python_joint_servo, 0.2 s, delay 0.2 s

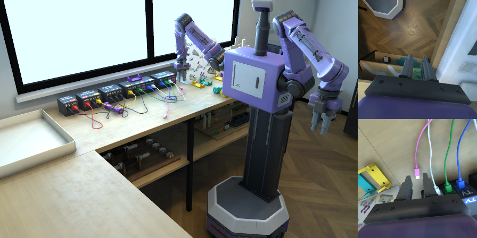R joints 153 41 -98 107 61 -54 -16, -2 -660 73, 0 0 -100, 97 -22 0, 30. L joints 160 -14 -57 114 49 -82 -41, 330 486 276, 0 0 -100, 0 100 0, 24. Torso joints 681. Base. Camera 1337 915 801, -57 -69 -45, -77 64 0
right.servo_j([2.669, 0.709, -1.706, 1.867, 1.071, -0.944, -0.281])
right.gripper.move(0.030)
left.servo_j([2.800, -0.239, -0.996, 1.985, 0.852, -1.424, -0.722])
left.gripper.move(0.024)
torso.move(0.681)
base.move(0.000, 0.000, 0.000)

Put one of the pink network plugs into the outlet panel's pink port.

right.servo_j([2.673, 0.762, -1.656, 1.902, 1.117, -0.780, -0.320])
